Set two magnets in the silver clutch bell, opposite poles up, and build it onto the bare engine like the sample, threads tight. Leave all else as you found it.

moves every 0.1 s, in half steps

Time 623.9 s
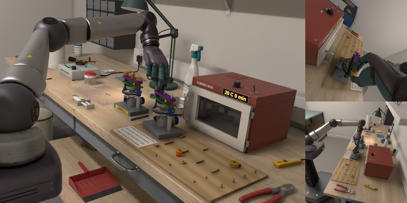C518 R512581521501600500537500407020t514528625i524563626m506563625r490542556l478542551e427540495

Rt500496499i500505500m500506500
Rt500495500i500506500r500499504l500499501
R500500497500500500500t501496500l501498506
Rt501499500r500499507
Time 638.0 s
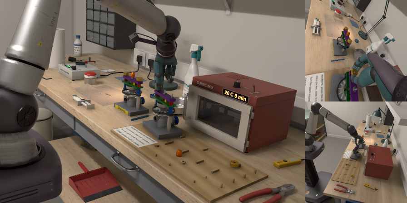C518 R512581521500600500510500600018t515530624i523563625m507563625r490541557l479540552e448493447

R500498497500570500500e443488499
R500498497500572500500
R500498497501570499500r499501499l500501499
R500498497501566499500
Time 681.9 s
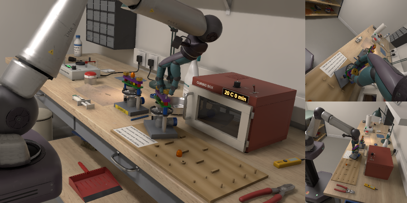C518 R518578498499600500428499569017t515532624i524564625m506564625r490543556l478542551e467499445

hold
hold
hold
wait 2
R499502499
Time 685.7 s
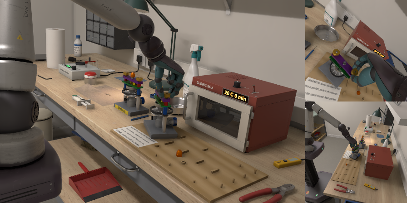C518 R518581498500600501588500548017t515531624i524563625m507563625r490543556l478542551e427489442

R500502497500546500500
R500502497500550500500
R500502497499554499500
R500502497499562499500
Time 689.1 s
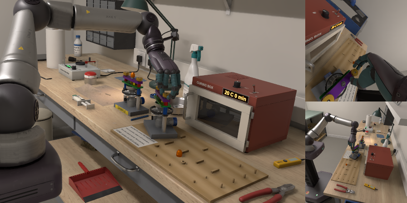C518 R518580498500600500565501424031t515524624i524569625m506570625r490541566l478539560e417525487

R498496496500366500500
R498498496500362497500
R498500496500368497500
R498500496500380497500
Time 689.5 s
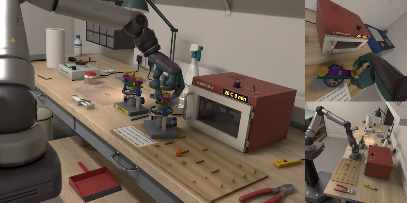C518 R518580498499600500598501479031t515524624i524569625m506570625r490541566l478539560e411507470

R499500499501396499500
R499498499501412499500
R499498499503426497500
R499496499503434497500
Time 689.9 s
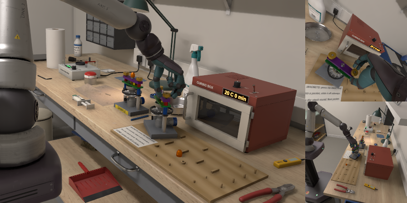C518 R518581498499600499595501531031t515524624i524569625m506570625r490541566l478539560e422492450

R500496497501440499500
R500496497501442499500
R498494496501440499500
R500494497501436499500
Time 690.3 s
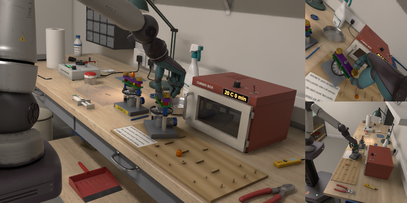C518 R518581498500600500577501563031t515524624i524569625m506570625r490541566l478539560e432487438

R500494497501432499500
R500496497501426499500
R500496497503416500500e552506497
R500496497501404501500
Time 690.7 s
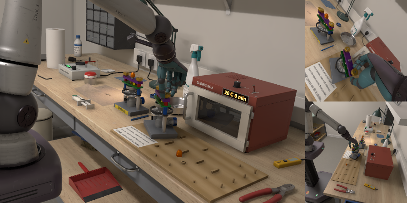C518 R518581498500600499551501586031t515524624i524569625m506570625r490541566l478539560e440487433

R501496499503388500500
R501498499503372500500
R503498497503362500500
R501498496503360500500
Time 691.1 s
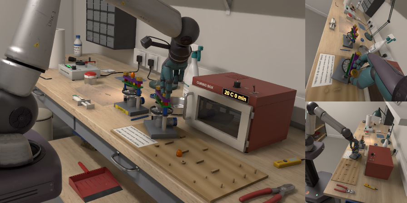C518 R518580498500600499479501598031t515524624i524569625m506570625r490541566l478539560e453491438

R500500494501372501500
R498500493501392501500t500504500i500496500m500495500e578550543
R500500494500426503500
Rt500504500i500496500m500495500
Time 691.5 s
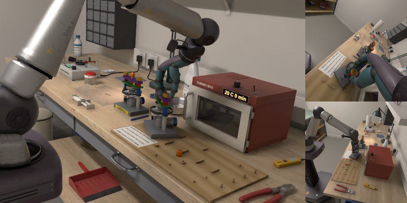C518 R518580498500600500430500572023t515527624i524566625m506565625r490541566l478539560e465498444

Rt500503500i500496500m500495500
Rt499503500i500496500m500495500
Rt499503500i500501500m500500499
Rt500502500i500499500m500498499
Rt501506498i499497499m500496498r500500498l501501498
Rt501509498i499494499m500494498r500500497
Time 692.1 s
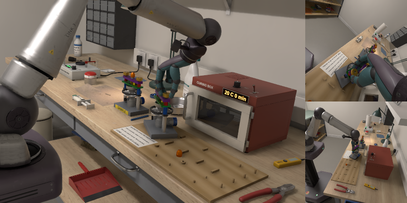C518 R518580498499600500427499569019t515530624i524564625m506563625r490541565l478539559e467499445

Rt501508498r500500497l501501497
Rt501509498m500493498r500500497
Rm500494498r500500497l500500498
Rr500500497l500500498
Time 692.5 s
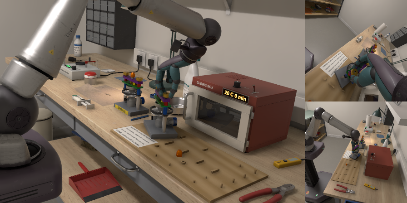C518 R518580498499600500427499569018t515530624i524563626m506563625r490541561l479540556e467499445

Rr500500497l500500498
hold
Ri499495498r500501497l500501498
R498500496
R498502496500504500500
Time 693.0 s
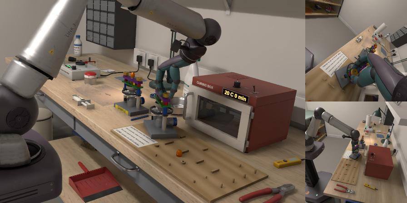C518 R518580498499600500427500569018t515530624i524563625m506563625r490541557l478541553e467499445

R498500496500524500500r499501499l500501498
R498500496500548500500
R498500496500576500500
R498500496499596499500
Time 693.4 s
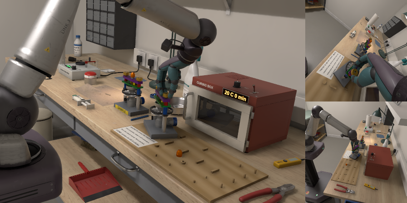C518 R518580498499600500449500586018t515530624i524563625m506563625r490542556l478542551e463496443

R500500497500612500500
R500500497501618499500
R498500496501618499500
R498500496501612499500t503509497r500501499
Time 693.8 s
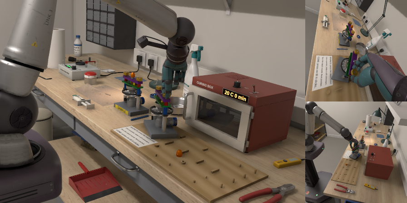C518 R518580498499600500509501600018t514530624i524563625m506562625r490542556l478542551e450490436

R498500496501600499500
R500500497501586499500e440486488
R500498497501574499500
R499498499501566499500
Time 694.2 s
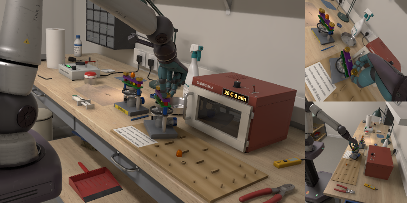C518 R518580498499600500550500587018t515530624i524563625m506562625r490543556l478542551e440487433

R499498499501560499500
R499498499501556499500
R499500499500554500500
R499500499500552500500
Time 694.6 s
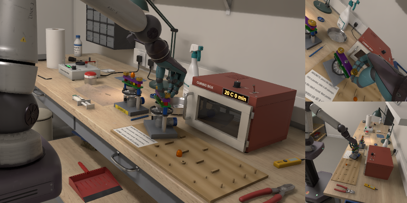C518 R518580498500600500574500567018t516530624i524563625m506562625r490543556l478542551e434487435

R499500499500550500500
R499500499500548500500
R499500499500548500500
R499500499500548500500e444526568
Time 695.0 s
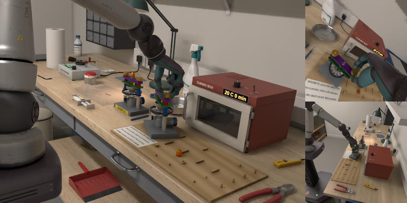C518 R518581498500600500591500542018t516530624i524563625m506562625r490543556l478542551e427488442

R499498499500550500500
R499498499500554500500
R499498499500560500500
R499498499499568499500
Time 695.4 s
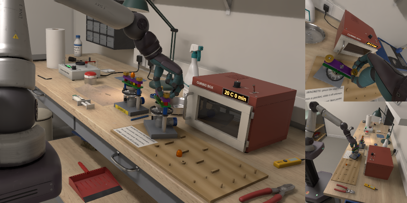C518 R518580498499600500599501513018t516530624i524563625m506562625r490543556l478542551e418494454

R501500499499580499500
R501500499499592499500
R501500499501602499500
R501498499501608499500
